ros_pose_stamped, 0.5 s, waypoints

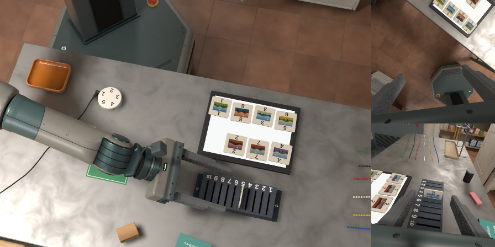R 851 -133 71, 61 66 -45, 73 -68 0, 78. L 559 171 273, 0 0 -100, 0 -100 0, 128. Camera 1091 -371 1248, -33 20 -92, 54 84 -1
right_pose: {position: {x: 0.8510, y: -0.1333, z: 0.0715}, orientation: {x: -0.779, y: -0.342, z: -0.481, w: 0.210}}
right_gripper: {position: 0.0782}
left_pose: {position: {x: 0.5586, y: 0.1712, z: 0.2729}, orientation: {x: -1.000, y: 0.000, z: 0.001, w: 0.000}}
left_gripper: {position: 0.1280}

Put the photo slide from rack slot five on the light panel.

right_pose: {position: {x: 0.8536, y: -0.1300, z: 0.0674}, orientation: {x: -0.780, y: -0.322, z: -0.496, w: 0.204}}
left_pose: {position: {x: 0.5588, y: 0.1713, z: 0.2729}, orientation: {x: -1.000, y: 0.000, z: 0.001, w: 0.000}}
